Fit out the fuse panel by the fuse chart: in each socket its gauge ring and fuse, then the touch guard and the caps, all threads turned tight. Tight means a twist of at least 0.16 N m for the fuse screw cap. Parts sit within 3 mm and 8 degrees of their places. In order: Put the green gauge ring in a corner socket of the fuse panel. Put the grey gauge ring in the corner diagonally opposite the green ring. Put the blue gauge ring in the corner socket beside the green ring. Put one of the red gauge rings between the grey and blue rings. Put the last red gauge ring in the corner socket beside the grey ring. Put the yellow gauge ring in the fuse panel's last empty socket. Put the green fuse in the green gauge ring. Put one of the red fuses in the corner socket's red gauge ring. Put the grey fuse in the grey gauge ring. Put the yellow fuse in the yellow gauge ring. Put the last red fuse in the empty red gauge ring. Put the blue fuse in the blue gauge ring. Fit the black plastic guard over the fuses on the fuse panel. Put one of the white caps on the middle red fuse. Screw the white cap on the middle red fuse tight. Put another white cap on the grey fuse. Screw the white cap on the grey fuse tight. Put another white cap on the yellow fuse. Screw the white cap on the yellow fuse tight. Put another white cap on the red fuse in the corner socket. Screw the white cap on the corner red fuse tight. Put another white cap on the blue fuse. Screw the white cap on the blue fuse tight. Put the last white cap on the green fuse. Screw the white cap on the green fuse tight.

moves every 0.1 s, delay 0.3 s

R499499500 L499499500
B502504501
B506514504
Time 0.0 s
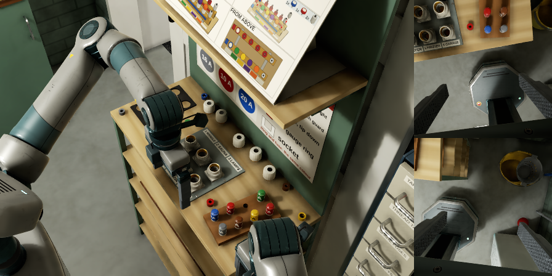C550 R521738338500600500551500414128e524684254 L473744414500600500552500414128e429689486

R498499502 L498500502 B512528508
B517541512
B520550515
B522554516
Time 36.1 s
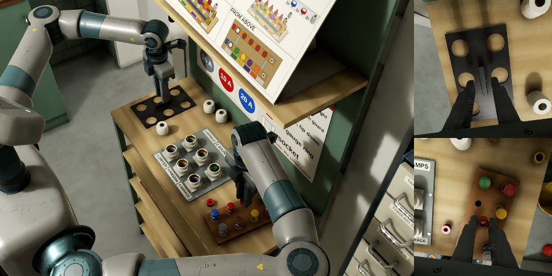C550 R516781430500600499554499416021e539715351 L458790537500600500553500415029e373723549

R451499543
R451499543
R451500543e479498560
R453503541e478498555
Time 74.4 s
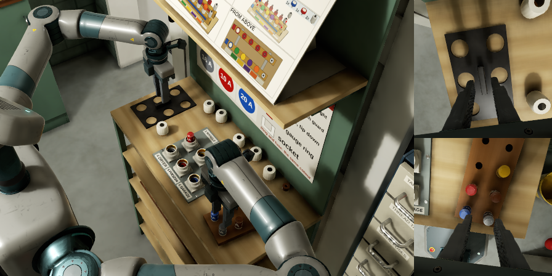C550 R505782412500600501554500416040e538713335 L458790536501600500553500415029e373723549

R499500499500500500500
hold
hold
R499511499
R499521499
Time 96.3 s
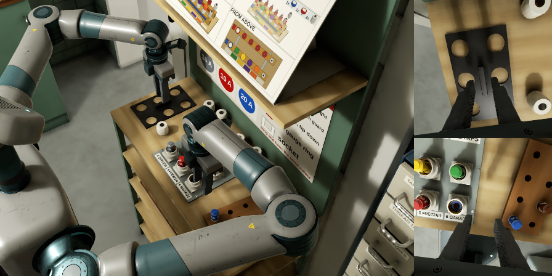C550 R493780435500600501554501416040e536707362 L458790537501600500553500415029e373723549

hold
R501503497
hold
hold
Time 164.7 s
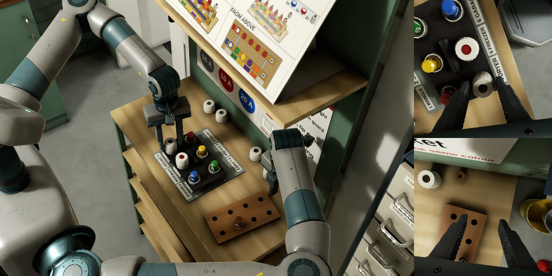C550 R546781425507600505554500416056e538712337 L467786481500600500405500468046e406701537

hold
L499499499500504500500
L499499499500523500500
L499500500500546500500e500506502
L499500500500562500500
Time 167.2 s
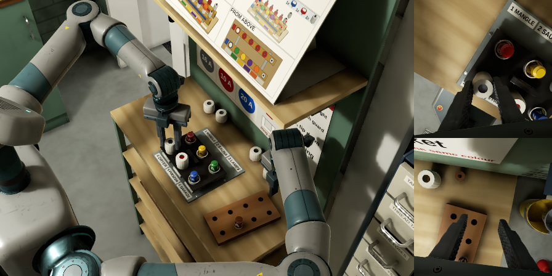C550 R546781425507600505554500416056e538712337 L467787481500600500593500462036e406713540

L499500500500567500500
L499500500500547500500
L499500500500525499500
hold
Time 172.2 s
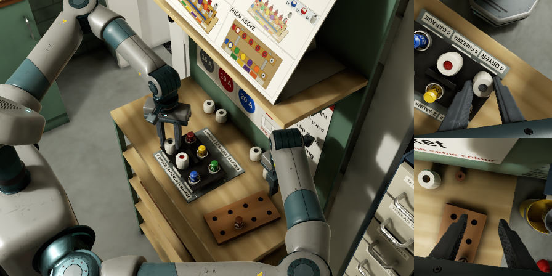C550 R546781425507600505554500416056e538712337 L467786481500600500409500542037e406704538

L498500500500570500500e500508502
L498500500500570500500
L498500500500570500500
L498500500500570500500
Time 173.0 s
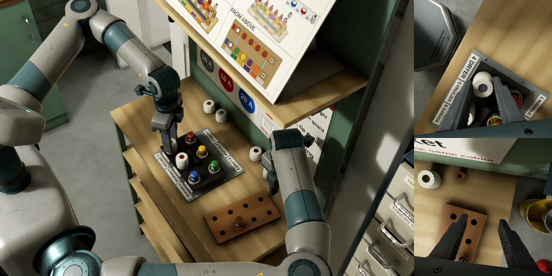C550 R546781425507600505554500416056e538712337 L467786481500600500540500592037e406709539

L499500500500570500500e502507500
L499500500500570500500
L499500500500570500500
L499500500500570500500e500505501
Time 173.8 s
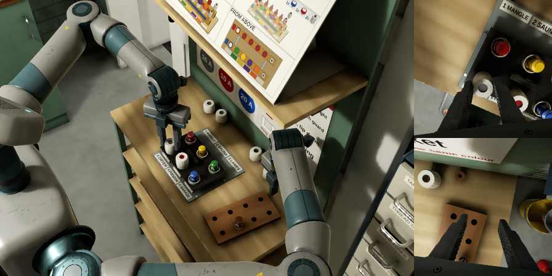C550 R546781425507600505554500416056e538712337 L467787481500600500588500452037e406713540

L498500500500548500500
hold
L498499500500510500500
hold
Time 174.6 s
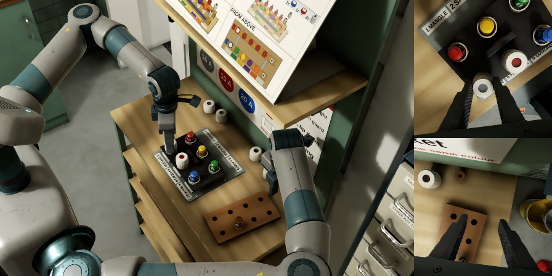C550 R546781425507600505554500416056e538712337 L467787481500600500503500400036e406716540

L499500500500519500500
hold
hold
hold
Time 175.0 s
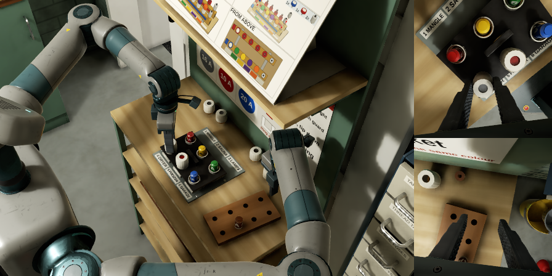C550 R546781425507600505554500416056e538712337 L467787481500600500494500400036e406716540

hold
L499499500500502500511
hold
hold
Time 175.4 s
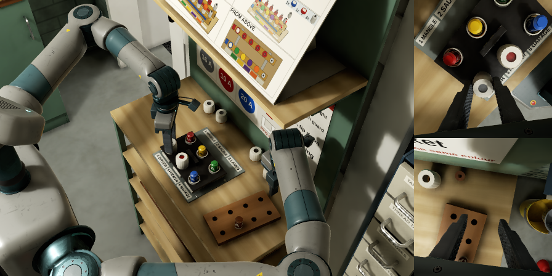C550 R546781425507600505554500416056e538712337 L467787481500600500485500401036e406716540

hold
L499495499
L499486500
L506479506501496499500e499486499
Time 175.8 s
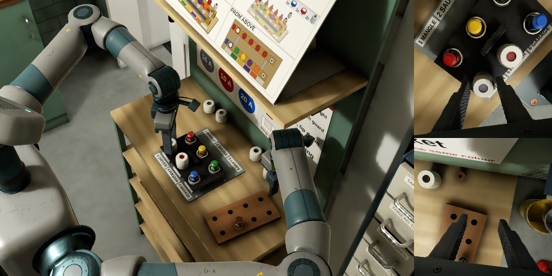C550 R546781425507600505554500416056e538712337 L467787481500600500484500401047e406716540

L517477517501489497500e499485498
L529481528502483496500
L538488536502479496500
L542494540502478496500
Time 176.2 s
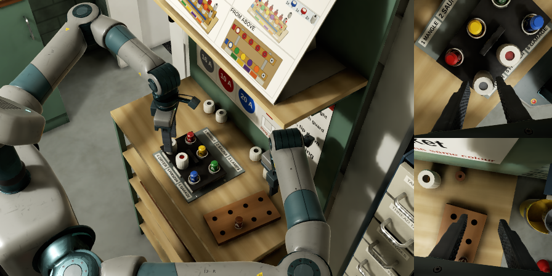C550 R546781425507600505554500416056e538712337 L468783481500600500484500401047e406714540

L544498542502477495500
L544499543502477494500
L544500543502477494500e513502494
L544501543501477494500
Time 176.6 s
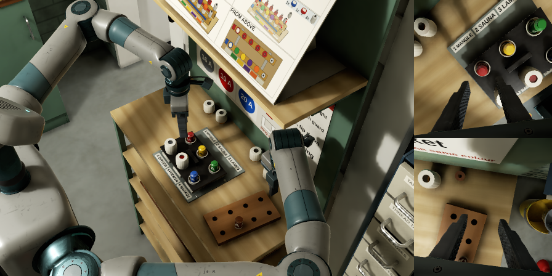C550 R546781425507600505554500416056e538712337 L481778494504600502510502401047e408712539

L544504542501477494500
L539510538501480494500
L531520530501484495500
L520524520501489496500
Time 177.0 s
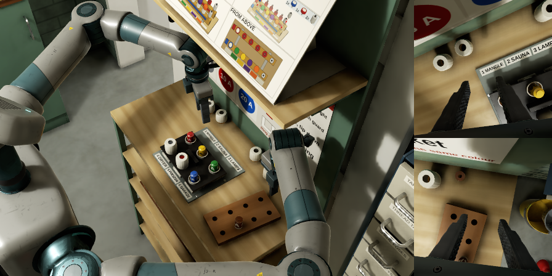C550 R546781425507600505554500416056e538712337 L497779509509599505537502407047e412713536

L510522510501494497500
L504515504
hold
hold
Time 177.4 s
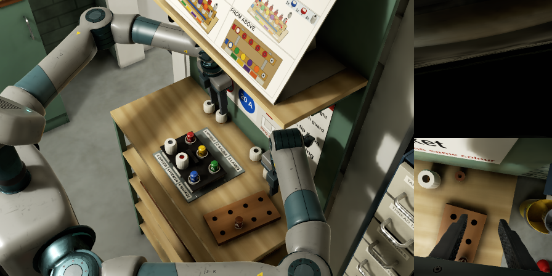C550 R546781425507600505554500416056e538712337 L507784518512599507552500415047e416716535

hold
hold
L499510500
L499519500
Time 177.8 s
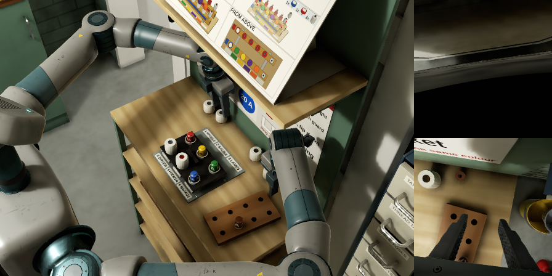C550 R546781425507600505554500416056e538712337 L508788519513599508554500416047e416719535

L499523500
L499518500
hold
hold
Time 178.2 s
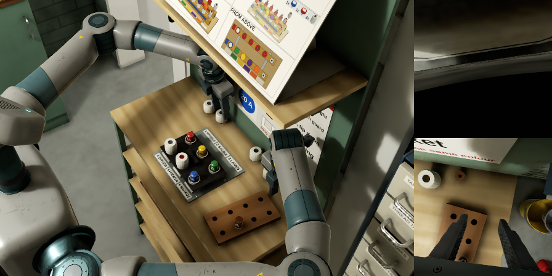C550 R546781425507600505554500416056e538712337 L508793519513599508554500416047e416721535

L499500499
hold
hold
hold
L498499500500500500460
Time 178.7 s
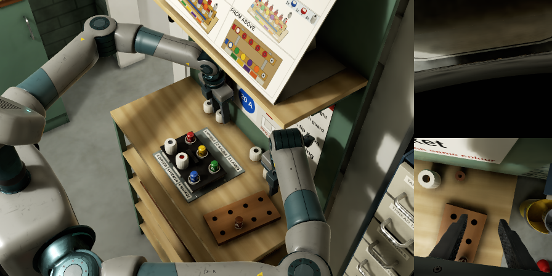C550 R546781425507600505554500416056e538712337 L508796519513599508554500416047e416723535

L498499500500500500460
L499499500500500500490
L499499500500500500490
L499497499500500500490
L499490499
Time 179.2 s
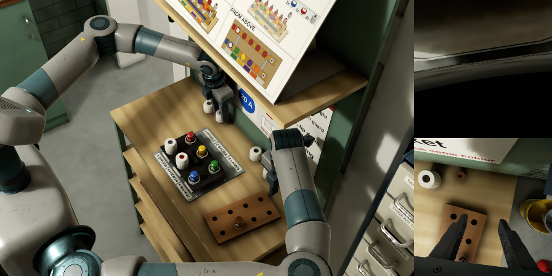C550 R546781425507600505554500416056e538712337 L508796519513599508554500416037e416723535

L499480500
L499468500
L498458498
L496454492
L494455487499497500500
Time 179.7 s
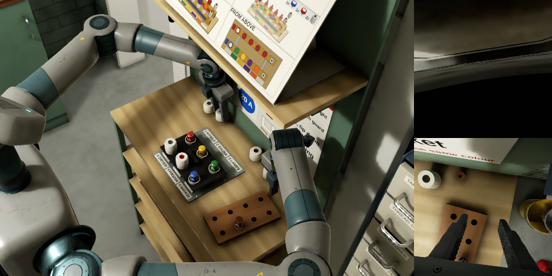C550 R546781425507600505554500416056e538712337 L508792519513599508554500416037e416720535

L492466483496480499500e502479496
L493477483493460498500
L492487483490445497500
L492492483489440497500
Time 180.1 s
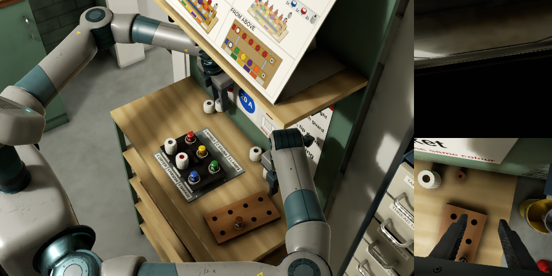C550 R546781425507600505554500416056e538712337 L507778517513599508556499417037e416712535

L492494482489438498500
L492496482489438499500
L493497481489437499500
L492499481489437499500e501497499
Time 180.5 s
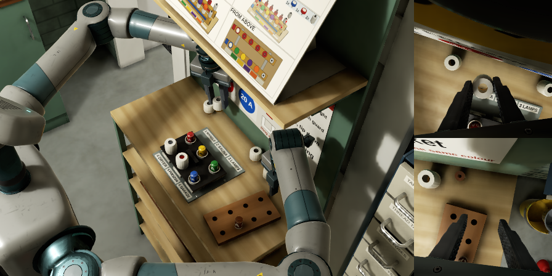C550 R546781425507600505554500416056e538712337 L505773512512599506590491457037e415710534

L492499482490437500500
L492499482490437501500
L492499482490437502500
L492499481490437502500
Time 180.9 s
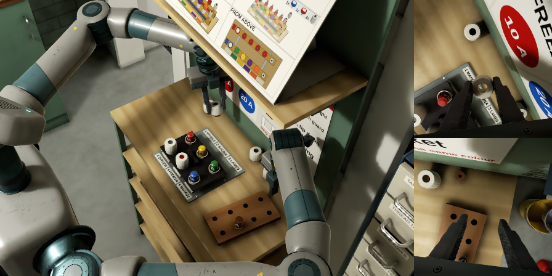C550 R546781425507600505554500416056e538712337 L503772505511599502594489531037e415709534

L492499481491438503500
L492499482491437503500e501494498
L492499481491437504500e502492497
L492499482491437505500
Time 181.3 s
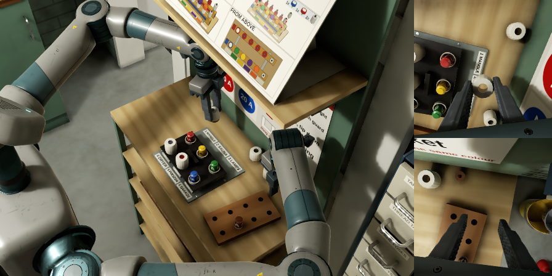C550 R546781425507600505554500416056e538712337 L500772499509600498548498588037e415708534

L491499481491437506500
L492499482492437506500
L492499482492437507500
L492499482493438507500
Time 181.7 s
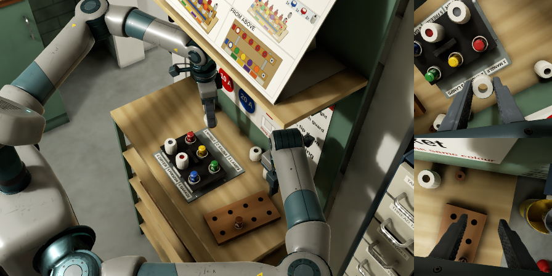C550 R546781425507600505554500416056e538712337 L498772492508599493466509594037e415705533

L492499481493438508500e502489496
L492499481493438509500e502487495
L492498482493441509500
L492499483494447508500
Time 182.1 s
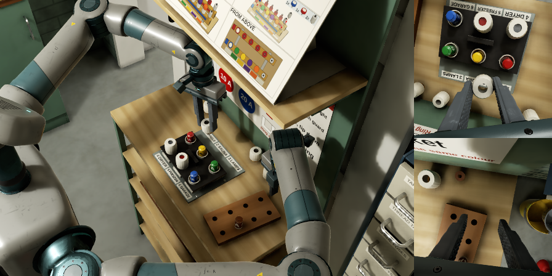C550 R546781425507600505554500416056e538712337 L496772487507599490416511553037e415703533

L492500483496464506500
L493500484498481503500
L494500488
hold
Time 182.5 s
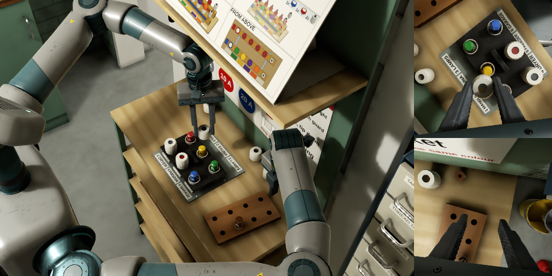C550 R546781425507600505554500416056e538712337 L493773480505599486401503485037e415698531

L498499498
hold
hold
L499507500
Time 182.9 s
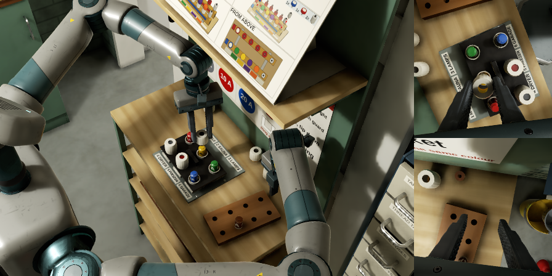C550 R546781425507600505554500416056e538712337 L492773476505599485405500469037e416697530

L499514500
L499520499
L499521499
L499521500
L499521500
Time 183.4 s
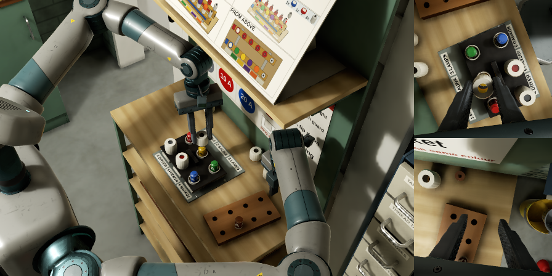C550 R546781425507600505554500416056e538712337 L492776476505599485405500469037e417699531

L498518500
L499513500500503499500
L498507500500521500500e507517500
L498503500500543500500
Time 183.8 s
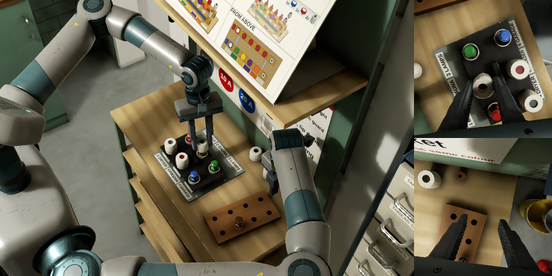C550 R546781425507600505554500416056e538712337 L492782476505599485405500469037e417702531

L498501500500559500500
L498501500500565500500
L498501500500568500500
L498501500500569500500
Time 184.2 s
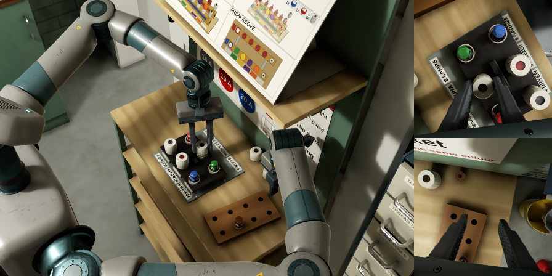C550 R546781425507600505554500416056e538712337 L492786476502599485401500489037e419706531

L498501500500570500500
L498501501500571500500
L498501501500571500500e517504487
L499501501500571500500
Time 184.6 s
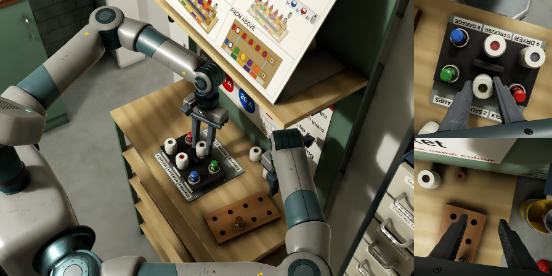C550 R546781425507600505554500416056e538712337 L491786476489599489429500570037e427712527

L499501501500571500500
L499501501500571500500
L499501501500571500500
L500501501500571500500
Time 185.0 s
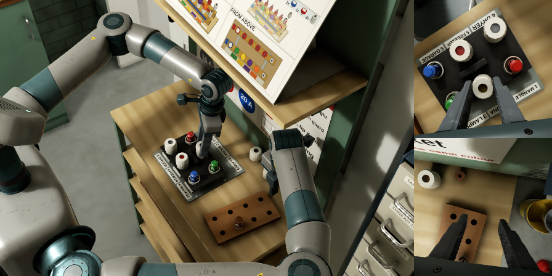C550 R546781425507600505554500416056e538712337 L491786476484599501504500600037e432712523

L500501501500571500500e498501502
L500501501500570500500
L500501501500570500500
L500501500500571500500
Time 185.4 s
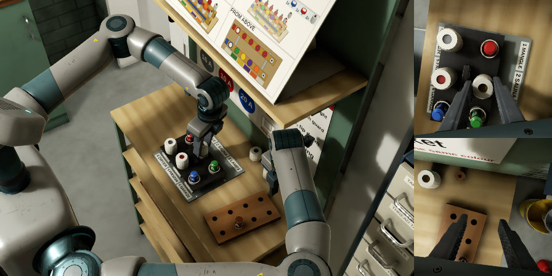C550 R546781425507600505554500416056e538712337 L491786477490599512577500564037e432713523

L500501500500571500500
L500501500500571500500
L500501500500570500500
L500501499500569500500
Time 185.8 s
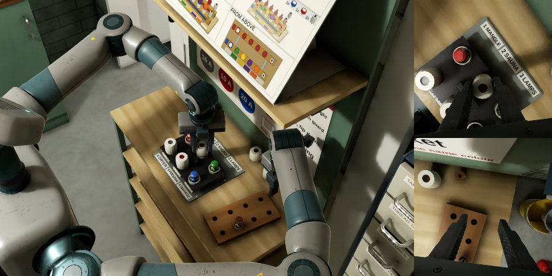C550 R546781425507600505554500416056e538712337 L492786477502599515599500486037e429713526

L500501499500567500500
L500501499500566500500
L499501499500554500500
L499501499500533499500
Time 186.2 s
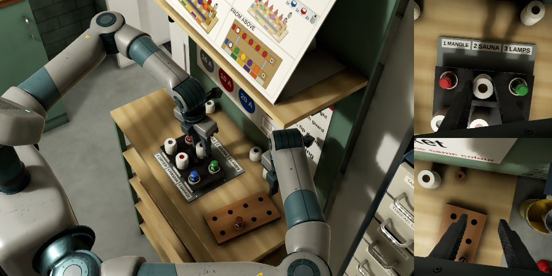C550 R546781425507600505554500416056e538712337 L492786476513599509557500418037e422716531

hold
hold
hold
L499501500500501500500
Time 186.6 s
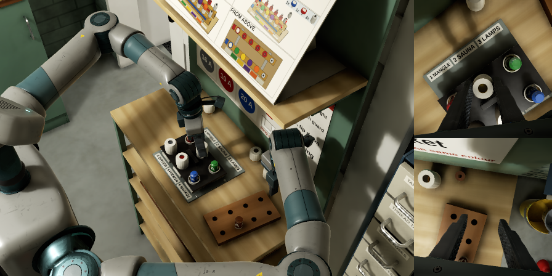C550 R546781425507600505554500416056e538712337 L492786476516599500505500400037e419718534

hold
hold
L499501500500500500510
hold
hold
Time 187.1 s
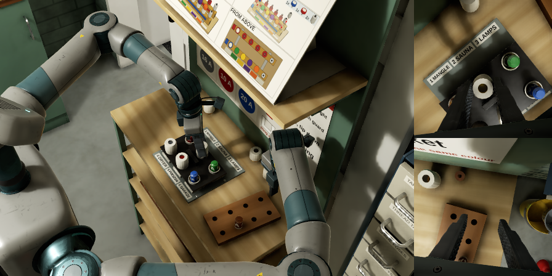C550 R546781425507600505554500416056e538712337 L492786476516599500503500400037e419718534

hold
L499499499500496500500
L499498500497477500500
L499498500493455501500
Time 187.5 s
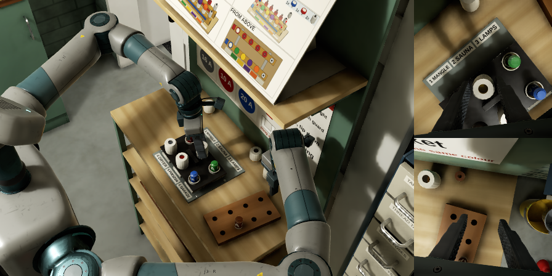C550 R546781425507600505554500416056e538712337 L492787476516599500503500400047e419718534

L499498500491439501500
L498499500490433502500e503500498
L498498500490431502500
L498498500491431502500
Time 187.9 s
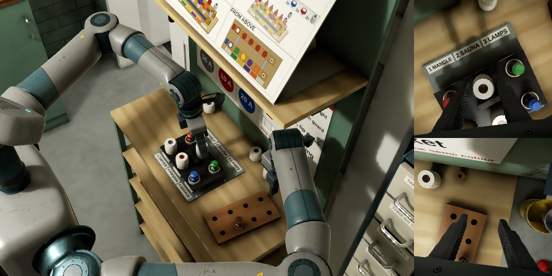C550 R546781425507600505554500416056e538712337 L492786476515599500534495406047e419718533

L498498499491431502500
L498499500492431501500
L498499500492430501500
L499499500493430501500
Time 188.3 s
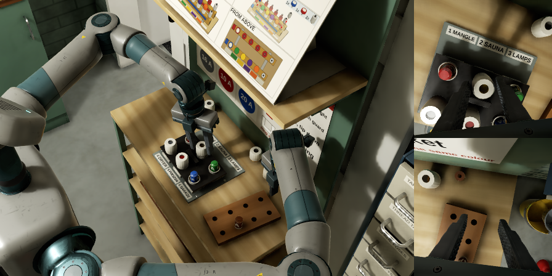C550 R546781425507600505554500416056e538713337 L492786476511599500595489471047e420718532

L499499500493430502500e505500497
L499499500493430502500
L499499500494430502500
L498500499495430502500e504498497
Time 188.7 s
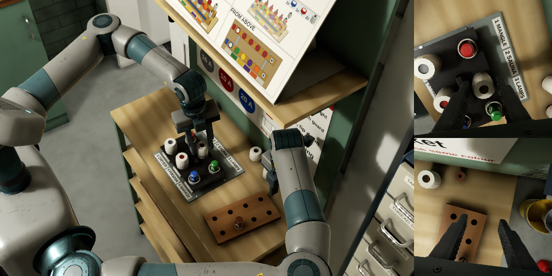C550 R546781425507600505554500416056e538712337 L492786476509600500585492551047e421719532

L499499500495430502500
L499499500496430501500
L499498500496430501500
L498499500496430502500
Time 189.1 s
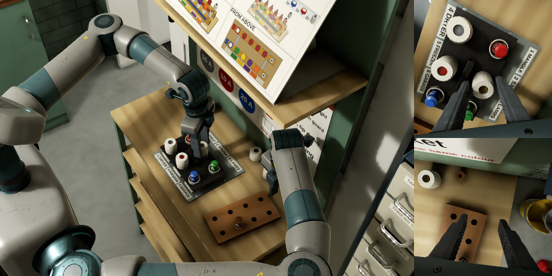C550 R546781425507600505554500416056e538712337 L492786476506600500519499598047e422718531

L499499500497430502500e504496497
L499499500497430502500
L499499499498430502500
L498500499498430502500
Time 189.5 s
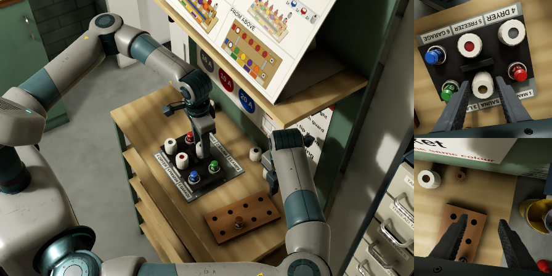C550 R546781425507600505554500416056e538712337 L492786476504600500440502580047e423717530

L499499500499430502500
L499499500499434502500
L499499500500453501500e503495497
hold
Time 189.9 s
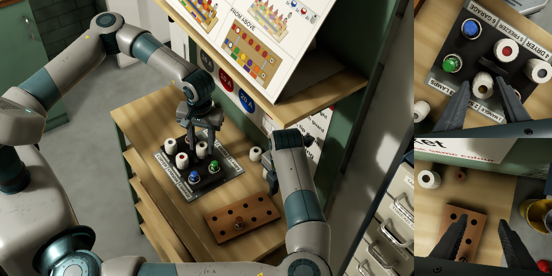C550 R546781425507600505554500416056e538712337 L491786476502600500402502520047e424716530

hold
hold
hold
L499499500500500500460
